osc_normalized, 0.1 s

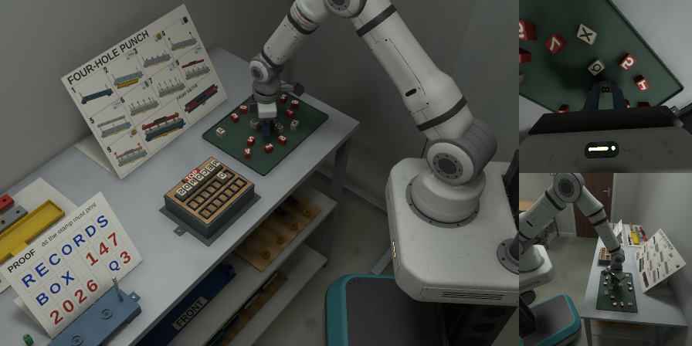R 477 -316 785, 0 0 -100, -16 99 0, 21. Base. Camera 440 863 1948, 3 -66 -75, -100 -5 1

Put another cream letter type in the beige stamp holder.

[0.001, 0.000, 0.023, 0.000, 0.000, 0.000, 1.00, 0.000, 0.000, 0.000]
